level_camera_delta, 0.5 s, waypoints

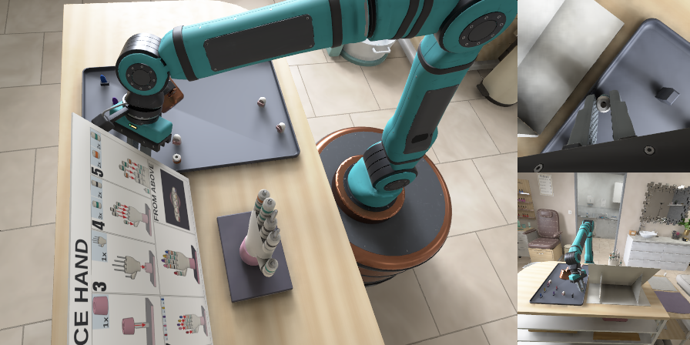R -173 661 361, -17 93 -34, -89 0 45, 16. Camera 692, 11 88 47, 99 -12 0

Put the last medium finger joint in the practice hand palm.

R510445507500500500493
